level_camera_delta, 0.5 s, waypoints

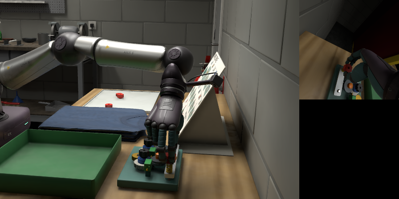R 54 327 795, 0 100 0, -32 0 -95, 23, tips 15 27 124, 24 65 125, 6 66 125, -10 41 57, -21 41 52. Base. Camera 412, 0 24 97, 100 -2 0

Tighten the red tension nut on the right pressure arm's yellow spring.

R500500501501504501485t500508498i499496499m500495498r499502499l500500500 B500500500
